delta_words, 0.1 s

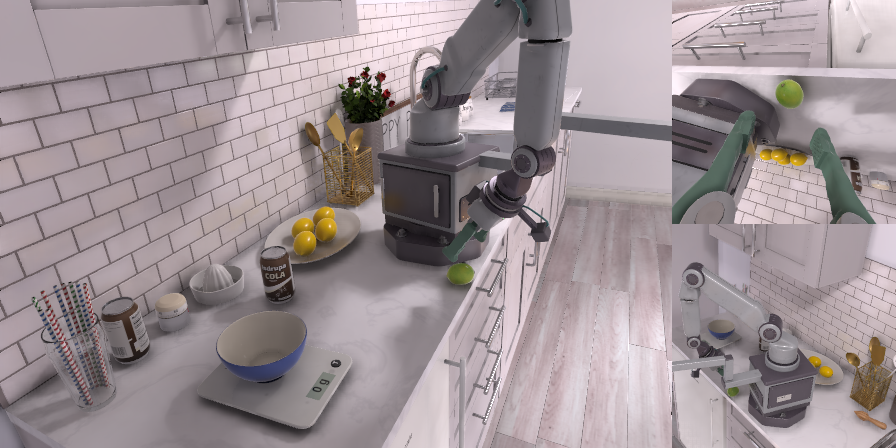R 202 388 771, -31 82 48, -77 9 -64, 70. Camera 482, -4 39 92, 100 9 0

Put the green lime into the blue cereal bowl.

R down 11 away 2 tipnear 1 close 4
